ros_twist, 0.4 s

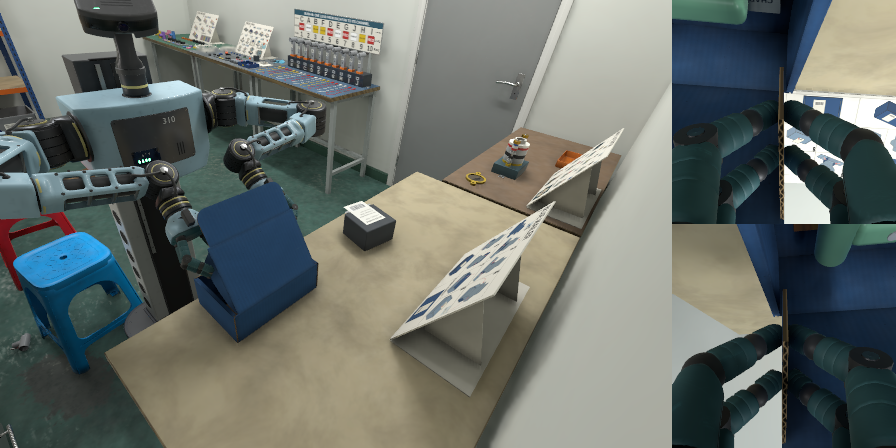R 517 -105 949, 80 -2 -60, 6 100 4, 0, tips 19 -6 130, 19 7 130, -19 7 131, -19 -7 130. L 515 108 948, 80 3 -60, -7 100 -4, 0, tips 19 5 130, 19 -9 130, -19 -8 132, -19 6 131. Base. Camera 1042 -346 1460, -52 63 -58, 74 67 7

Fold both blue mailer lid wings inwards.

right_twist: {linear: {x: -0.001, y: 0.001, z: -0.002}, angular: {x: 0.00, y: -0.02, z: 0.01}}
right_gripper: {position: 0.000}
right_thumb: {thumb_x: 0.000, thumb_y: 0.000, thumb_z: 0.000}
right_index: {index_x: 0.000, index_y: 0.000, index_z: 0.000}
right_middle: {middle_x: 0.000, middle_y: 0.000, middle_z: 0.000}
right_ring: {ring_x: 0.000, ring_y: 0.000, ring_z: 0.000}
left_twist: {linear: {x: -0.001, y: -0.001, z: -0.001}, angular: {x: 0.00, y: -0.01, z: 0.00}}
left_gripper: {position: 0.000}
left_thumb: {thumb_x: 0.000, thumb_y: 0.000, thumb_z: 0.000}
left_index: {index_x: 0.000, index_y: 0.000, index_z: 0.000}
left_middle: {middle_x: 0.000, middle_y: 0.000, middle_z: 0.000}
left_ring: {ring_x: 0.000, ring_y: 0.000, ring_z: 0.000}
cmd_vel: {linear: {x: 0.000, y: 0.000}, angular: {z: 0.000}}
